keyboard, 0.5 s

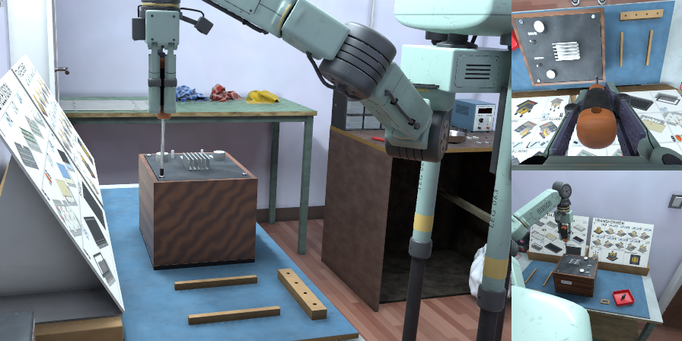R -155 136 1039, 0 100 0, 23 0 -97, 29. Base. Camera 441, 1 24 97, 100 -4 0

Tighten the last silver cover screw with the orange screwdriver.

> d1 r1 e6 x29
